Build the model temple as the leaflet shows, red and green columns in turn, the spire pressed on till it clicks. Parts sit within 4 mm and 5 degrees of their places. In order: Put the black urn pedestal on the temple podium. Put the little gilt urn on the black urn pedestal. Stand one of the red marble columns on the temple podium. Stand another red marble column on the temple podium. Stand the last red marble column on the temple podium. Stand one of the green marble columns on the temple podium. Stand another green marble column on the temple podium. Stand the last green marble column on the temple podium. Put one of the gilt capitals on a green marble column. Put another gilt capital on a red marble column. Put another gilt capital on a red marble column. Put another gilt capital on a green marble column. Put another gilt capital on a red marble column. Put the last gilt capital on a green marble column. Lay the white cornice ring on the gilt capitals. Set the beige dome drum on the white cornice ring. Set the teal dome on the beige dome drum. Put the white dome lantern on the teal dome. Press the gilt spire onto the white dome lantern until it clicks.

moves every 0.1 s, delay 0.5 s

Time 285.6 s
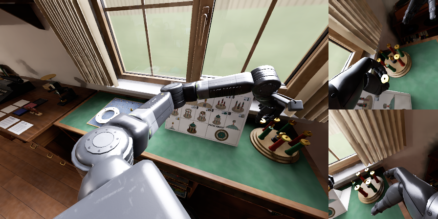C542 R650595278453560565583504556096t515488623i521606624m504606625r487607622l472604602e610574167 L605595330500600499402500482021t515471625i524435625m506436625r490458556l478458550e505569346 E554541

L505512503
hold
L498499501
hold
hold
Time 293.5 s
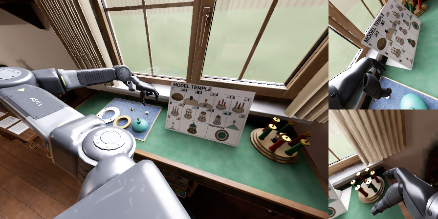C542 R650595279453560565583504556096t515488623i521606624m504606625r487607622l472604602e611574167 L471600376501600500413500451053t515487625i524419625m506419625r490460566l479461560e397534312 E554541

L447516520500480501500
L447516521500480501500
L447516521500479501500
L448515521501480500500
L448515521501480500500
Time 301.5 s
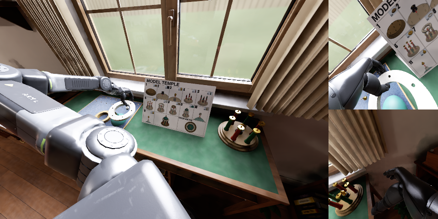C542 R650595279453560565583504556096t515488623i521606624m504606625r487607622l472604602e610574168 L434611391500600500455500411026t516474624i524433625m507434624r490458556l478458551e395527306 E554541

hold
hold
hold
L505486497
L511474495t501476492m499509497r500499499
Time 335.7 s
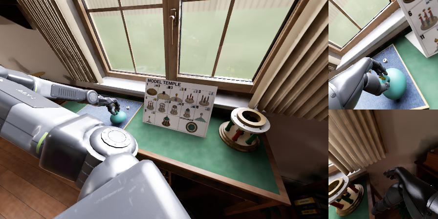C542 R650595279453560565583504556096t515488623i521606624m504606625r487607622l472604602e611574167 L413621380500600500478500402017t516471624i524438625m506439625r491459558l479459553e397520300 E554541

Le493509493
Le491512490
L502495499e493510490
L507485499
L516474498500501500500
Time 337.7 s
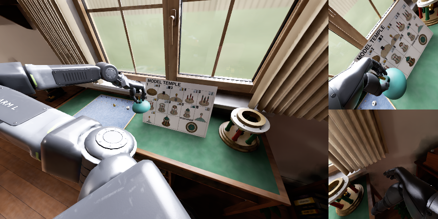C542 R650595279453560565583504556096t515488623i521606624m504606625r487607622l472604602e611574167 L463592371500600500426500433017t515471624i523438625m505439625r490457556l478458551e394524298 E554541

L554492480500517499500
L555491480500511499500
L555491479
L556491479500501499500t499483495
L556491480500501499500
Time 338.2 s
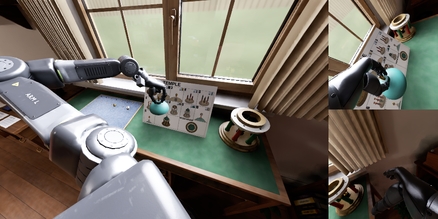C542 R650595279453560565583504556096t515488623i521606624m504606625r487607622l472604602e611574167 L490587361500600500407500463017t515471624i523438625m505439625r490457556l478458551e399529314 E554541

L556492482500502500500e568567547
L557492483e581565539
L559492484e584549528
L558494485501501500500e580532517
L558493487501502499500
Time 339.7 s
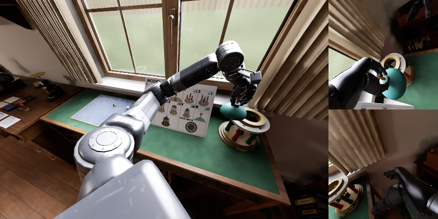C542 R650595278453560565583504556096t515488623i521606624m504606625r487607622l472604602e610573167 L577579341501600500402500481017t514471624i523438625m505439625r490457556l478458551e485572352 E554541

L511513502
L504509502
L500502501
hold
L498499500
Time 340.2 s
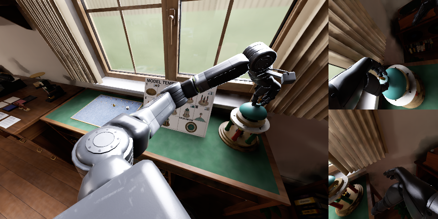C542 R650595278453560565583504556096t515488623i521606624m504606625r487607622l472604602e610573167 L599581343500600499401500483017t514471624i523438625m505439625r490457556l478458551e505569345 E554541

hold
hold
hold
L496499500
hold
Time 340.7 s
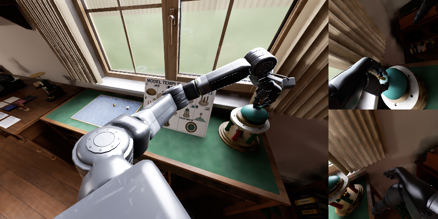C542 R650595278453560565583504556096t515488623i521606624m504606625r487607622l472604602e610573167 L601585343501600500401501483017t515471624i523438625m505440625r490457556l478458551e507570344 E554541

hold
hold
L499498500
hold
hold
L498499499501500500500
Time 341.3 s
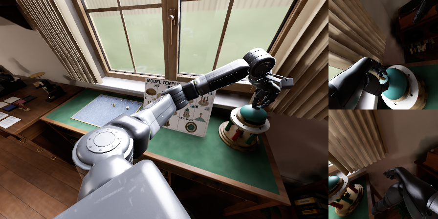C542 R650595278453560565583504556096t515488623i521606624m504606625r487607622l472604602e610573167 L601585343501600500401501483017t515471624i523438625m505440625r490457556l478458551e506571344 E554541

L499501499502500500500
L499503499502500500500
L499505499
L498506500
L498505500
L499502500
L499500500
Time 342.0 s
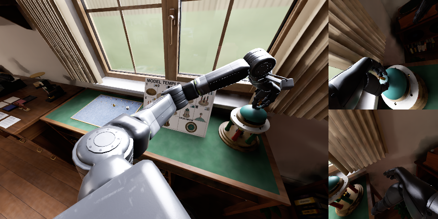C542 R650595278453560565583504556096t515488623i521606624m504606625r487607622l472604602e610573167 L601585343501600501401501483017t515471624i523438625m505440625r490457556l478458551e506571344 E554541

hold
hold
hold
hold
hold
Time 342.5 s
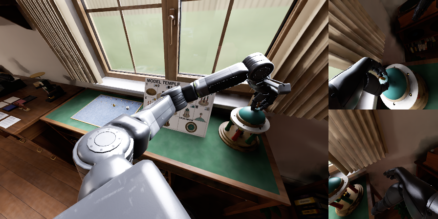C542 R650595278453560565583504556096t515488623i521606624m504606625r487607622l472604602e610573167 L601588343501600502401501483017t515471624i523438625m505440625r490457556l478458551e505573344 E554541

Lt500491498i500504499m500504499
Lt500501500i500501500m500501500
L499498500i500499500m500499500
Lt500501500i500498500m500498500
Lt500501500i500497500m500497500
L498497499t500502500i500497500m500497500
L498487500t500508500i500491500m500490500r500500503l500500502
L496474501t500510500i500489500m500487499r500501504l500501503
L489460502t500507500m501490499r500502507l501502506
L478455504e492477508
L463461508500498500500r500500503l500500503
L450473511500496500500r500500502l500500502
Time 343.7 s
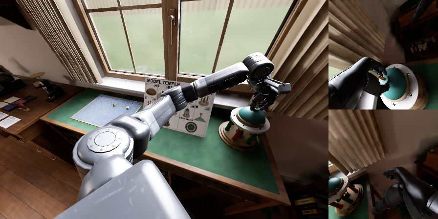C542 R650595278453560565583504556096t515488623i521606624m504606625r487607622l472604602e610573167 L601588343501600502401501483024t515474624i523435625m505436626r490457556l478458551e505572344 E554541

L443488513500495500500r500500502l500500502
L441496514499494501500l500501502
L440501514499494501500r500500502
L440503514499494501500
L441505513499494501500
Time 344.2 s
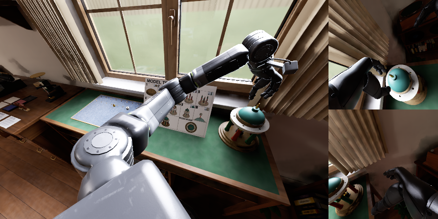C542 R650595278453560565583504556096t515488623i521606624m504606625r487607622l472604602e610574167 L593571345501600502402502482044t515483624i524424625m506424625r490459563l479460557e502564348 E554541

L441506513499494501500
L441508514499494501500
L441509514499494501500
L442510514499494501500
L442510514499494500500
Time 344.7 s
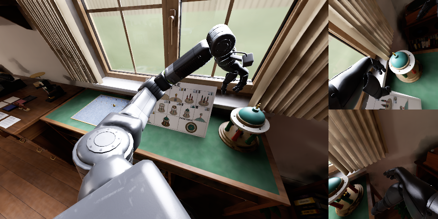C542 R650595278453560565583504556096t515488623i521606624m504606625r487607622l472604602e610574167 L564569351501600502404502472044t515483624i524424625m506424625r490459566l478461559e478567355 E554541

L443511513500494500500
L443511512500494501500e422435458
L443512512500494501500e435428449
L443511514499493500500e449440446
L443511514499490500500e462456449
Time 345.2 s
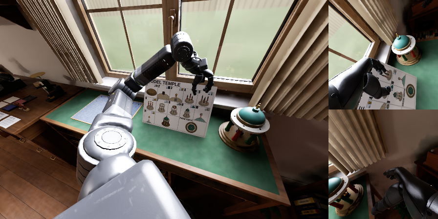C542 R650595279453560565583504556096t515488623i521606624m504606625r487607622l472604602e610574167 L535573359500600501407501462044t515483624i524424625m506424625r490459566l478461559e445566353 E554541

L443512514500488500500e470469452
L443513514500486500500
L443513514500486500500
L444513515500486500500
L445515516500486501500
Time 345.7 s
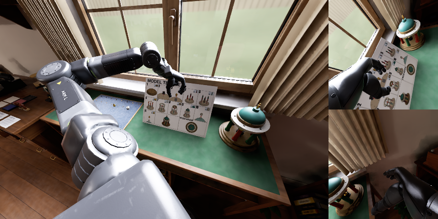C542 R650595279453560565583504556096t515488623i521606624m504606625r487607622l472604602e611574167 L507579366500600500412500452044t515483624i524424625m506424625r490459566l478461559e411537332 E554541

L447517517500485501500
L448519519500485501500
L449521521500486501500
L451523523500486500500
L454526525500486500500
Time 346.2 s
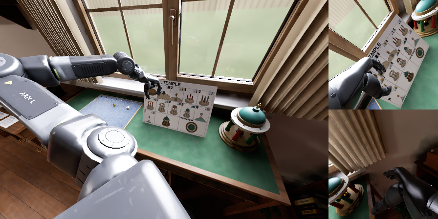C542 R650595279453560565583504556096t515488623i521606624m504606625r487607622l472604602e611574167 L478586373501600500425501433044t515483624i524424625m506424625r490459566l478461559e398526310 E554541

L458529527500485501500
L461531530501485501500
L464533532501485501500
L467534533501486501500
L469536532500487501500
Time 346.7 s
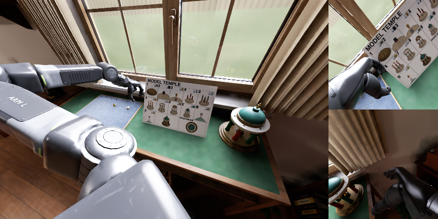C542 R650595279453560565583504556096t515488623i521606624m504606625r487607622l472604602e611574167 L451597384501600500445500417044t515483624i524424625m506424625r490459566l478461559e395526302 E554541

L472537530500489500500
L477535525501493500500
L485530517
L492523509501499501500
L497512504
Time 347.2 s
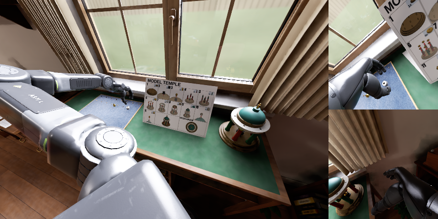C542 R650595279453560565583504556096t515488623i521606624m504606625r487607622l472604602e611574167 L431613399500600500468500405044t515483624i524424625m506424625r490459566l478461559e397531311 E554541

hold
hold
L502499499
hold
hold
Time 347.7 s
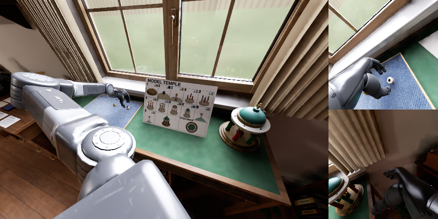C542 R650595278453560565583504556096t515488623i521606624m504606625r487607622l472604602e611574167 L421630409501600500478500402044t515483624i524424625m506424625r490459566l478461559e401542321 E554541

hold
hold
L502499498
L503499498
hold
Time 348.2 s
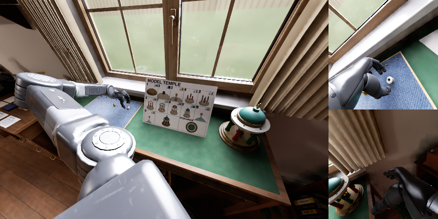C542 R650595278453560565583504556096t515488623i521606624m504606625r487607622l472604602e611574167 L420631410500600500478500402044t515483624i524424625m506424625r490459566l478461559e401542321 E554541

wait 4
L501507499t500495500i500505500m500504500
L501515499
L501518500t500495500m500504500
L501514500t500496500i500504500m500504500
L501507499t500496500i500504500m500504500
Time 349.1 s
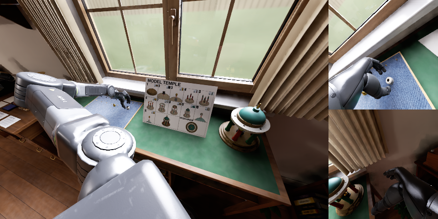C542 R650595279453560565583504556096t515488623i521606624m504606625r487607622l472604602e611574167 L421631410500600500478500402044t515483624i524424625m506424625r490459566l478461559e401542322 E554541

Lt500496500i500504500m500504500
L500499499t500496500i500504500m500504500
Lt500496500i500504500m500504500
Lt500496500i500504500m500504500
Lt500496500i500504500m500504500
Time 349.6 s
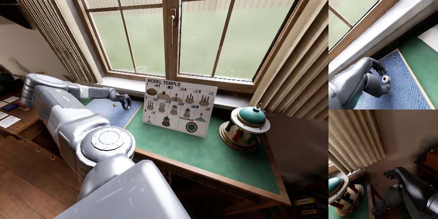C542 R650595279453560565583504556096t515488623i521606624m504606625r487607622l472604602e611574167 L421638410500600500478500402034t515478624i524430625m506429625r490459566l478461559e403545324 E554541

Lt500496500i500504500m500504500
Lt500501500i500499500m500504500
Lt500497499i500501500m500501500
L501498499t501491498i499504499m500502499r500500498l501500499
L501496499t501485496i499507498m500504498r500500497l501500497
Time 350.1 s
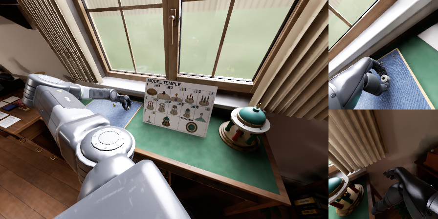C542 R650595278453560565583504556096t515488623i521606624m504606625r487607622l472604602e611574167 L421639410500600500478500402022t515472624i524436625m506435625r490459566l478461559e403545324 E554541

L501493499t501489497i499505498m500504498
L500488499i499506498m500505498r500500497
L500485500r500500497l501499497
L501486500t501489497
L501489499r500500497
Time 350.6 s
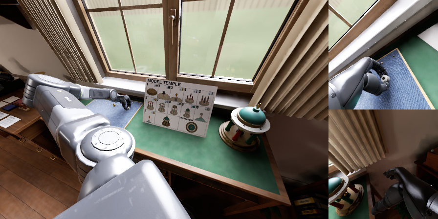C542 R650595278453560565583504556096t515488623i521606624m504606625r487607622l472604602e611574167 L421639410500600500478500402019t515471624i524437626m506438625r490459566l478461559e403545324 E554541

L501493499r500500497l500500498
Li499507498m499506498l500500498
Lt502488497r500499497l500500498
Ll500499498
hold
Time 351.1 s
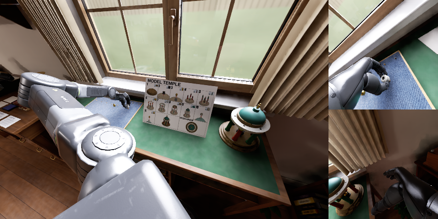C542 R650595278453560565583504556096t515488623i521606624m504606625r487607622l472604602e611574167 L421634410500600500478500402017t515470624i524437625m507438625r490459561l479460555e402543323 E554541

L502492498t501487496r499499499
L505481495l500499500
L511470488500502500500i499507498r499499499
L520463479500504500500t501487496m500506497r500499499
L527459472500507500500t501486496i499508498
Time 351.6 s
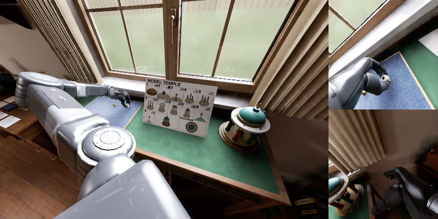C542 R650595278453560565583504556096t515488623i521606624m504606625r487607622l472604602e611574167 L421632410500600500478500402017t515470624i524438625m506438625r491459557l479460552e402542322 E554541

L531460469500511500500m500507497
L533463469500514499500
L536465469500515499500
L539467469499514499500
L542469471499514500500
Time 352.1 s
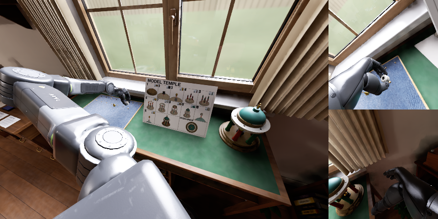C542 R650595278453560565583504556096t515488623i521606624m504606625r487607622l472604602e611574167 L425622405500600500476500403017t515469624i524438625m506438625r490458556l478458551e400535317 E554541

L544471473499514499500
L547473474500515499500
L548475476500515499500
L551477478500515500500
L553480480499514500500
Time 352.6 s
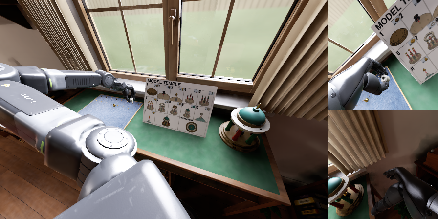C542 R650595279453560565583504556096t515488623i521606624m504606625r487607622l472604602e611574167 L442604390500600501455501411016t515469624i524438625m506438625r490457556l478458551e396526305 E554541

L554483482500514499500
L554485484500514499500
L555486485500514499500e515514535
L556487486500514500500
L556487486500513500500
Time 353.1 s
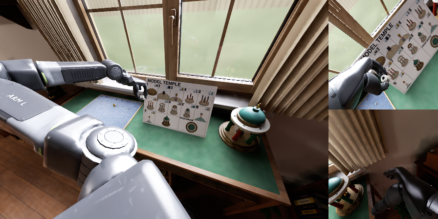C542 R650595279453560565583504556096t515488623i521606624m504606625r487607622l472604602e611574167 L465591377500600501434501425016t515469624i524438625m506438625r490457556l478458551e397524304 E554541

L556487486500512499500
L555487486500509499500
L555488486500507499500
L554488487500506499500e558570551
L553488487500505499500e573571544
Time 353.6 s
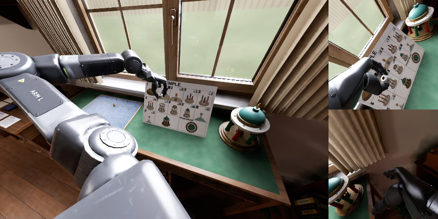C542 R650595279453560565583504556096t515488623i521606624m504606625r487607622l472604602e611574167 L493583369501600501418501443016t515469624i524438625m506438625r490457556l478458551e403529320 E554541

L555487486501506500500e579555534
L556488484501506500500
L556489483501506500500
L555491484501506500500
L556491485501507500500
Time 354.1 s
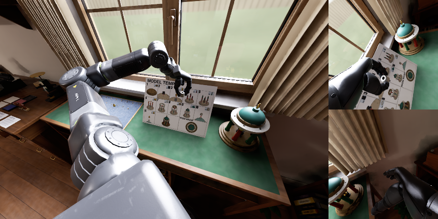C542 R650595279453560565583504556096t515488623i521606624m504606625r487607622l472604602e611574167 L520578362501600500410501457016t515469624i524438625m506438625r490457556l478458551e423552344 E554541

L556492485500506499500
L556494485500506499500
L555496486501506499500
L555497486501506499500
L554499487501506499500
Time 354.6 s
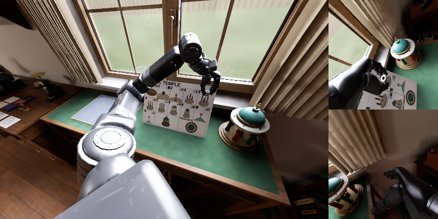C542 R650596279453560565583504556096t515488623i521606624m504606625r487607622l472604602e610574167 L548573355501600501406502466016t515469624i524438625m506438625r490457556l478458551e461569355 E554541

L552501488501506499500
L546504490501505499500
L537506491
L526509494
L516513497
